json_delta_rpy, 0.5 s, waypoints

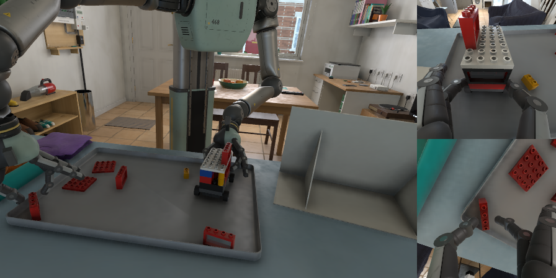R 382 -700 63, -1 13 -99, -4 99 13, 30, tips 0 -24 145, 23 100 132, 0 23 147, -23 103 129. L 452 -222 48, 62 -65 -43, -74 -67 -7, 58, tips 0 40 145, 23 -77 145, 0 -36 147, -23 -78 145. Base. Camera 984 -638 410, -76 52 -38, 54 84 6

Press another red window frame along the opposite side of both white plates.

{"right": {"position": {"x": 0.2, "y": -2.4, "z": -30.4}, "grip": 0.24, "thumb": {"thumb_x": 0.0, "thumb_y": -0.5, "thumb_z": 0.2}, "index": {"index_x": 0.0, "index_y": 4.1, "index_z": -3.9}, "middle": {"middle_x": 0.0, "middle_y": 0.6, "middle_z": 0.1}, "ring": {"ring_x": 0.0, "ring_y": 0.4, "ring_z": 0.2}}, "left": {"position": {"x": 0.6, "y": 0.0, "z": -0.8}, "rotation": {"roll": 0.3, "pitch": -0.1, "yaw": 0.0}, "grip": 0.34, "thumb": {"thumb_x": 0.0, "thumb_y": -18.7, "thumb_z": -3.6}, "index": {"index_x": 0.0, "index_y": -0.7, "index_z": -0.5}, "middle": {"middle_x": 0.0, "middle_y": 28.6, "middle_z": -7.8}, "ring": {"ring_x": 0.0, "ring_y": -0.2, "ring_z": -0.3}}, "base": {"forward": -0.1, "left": 0.0, "turn_left": 0.0}}
